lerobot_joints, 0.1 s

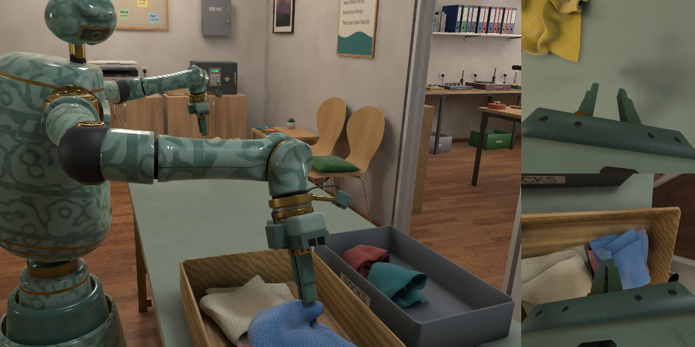R joints 102 88 -93 83 98 -97 18, 430 -689 96, 7 -38 -92, 12 -92 38, 3. L joints 81 71 -58 88 116 -116 52, 524 501 121, 14 7 -99, 0 -100 -7, 34. Torso joints 247. Base. Camera 148 -1268 469, 32 91 -28, 95 -32 2
{"right_j1.pos": 101.9, "right_j2.pos": 88.4, "right_j3.pos": -93.1, "right_j4.pos": 82.6, "right_j5.pos": 98.0, "right_j6.pos": -96.9, "right_j7.pos": 18.4, "right_grip.pos": 3, "left_j1.pos": 80.6, "left_j2.pos": 71.4, "left_j3.pos": -58.3, "left_j4.pos": 88.4, "left_j5.pos": 115.7, "left_j6.pos": -116.2, "left_j7.pos": 52.2, "left_grip.pos": 31, "t1.pos": 246.6, "forward.pos": 0.0, "left.pos": 0.0, "turn_left.pos": 0.0}

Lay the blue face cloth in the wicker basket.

{"right_j1.pos": 100.4, "right_j2.pos": 86.4, "right_j3.pos": -94.0, "right_j4.pos": 81.2, "right_j5.pos": 96.2, "right_j6.pos": -95.3, "right_j7.pos": 21.6, "right_grip.pos": 0, "left_j1.pos": 80.6, "left_j2.pos": 71.4, "left_j3.pos": -58.3, "left_j4.pos": 88.4, "left_j5.pos": 115.7, "left_j6.pos": -116.2, "left_j7.pos": 52.2, "left_grip.pos": 31, "t1.pos": 246.6, "forward.pos": 0.0, "left.pos": 0.0, "turn_left.pos": 0.0}
